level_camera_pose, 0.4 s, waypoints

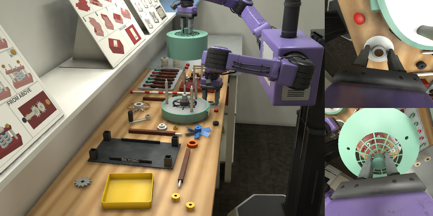R 116 385 1825, 0 100 0, -75 0 67, 35. L 216 687 1582, 0 100 0, -89 0 45, 51. Base. Camera 704, -1 41 91, 100 3 0
R529596706500600500425500567035 L554672645500600500411500545051 B500500500

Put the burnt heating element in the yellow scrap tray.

R529596706500600501425500567025 L553667645500600500411500545052
